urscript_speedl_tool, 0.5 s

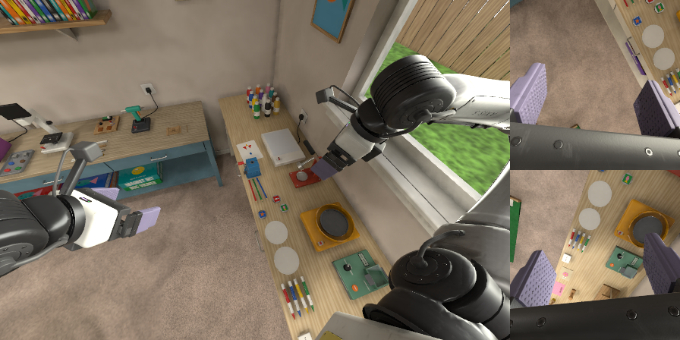R 173 304 245, -25 96 11, 63 8 77, 94. L -251 322 134, 15 84 53, 93 7 -37, 94. Base. Camera 913, 0 82 57, 100 0 0

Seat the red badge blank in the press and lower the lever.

speedl(in_tool([0.000, 0.000, 0.000, 0.00, 0.00, 0.00]), a=5) # right
rq_move(0) # right
speedl(in_tool([0.000, 0.000, 0.000, 0.00, 0.00, 0.00]), a=5) # left
rq_move(0) # left
set_base([0.039, -0.016, 0.285])
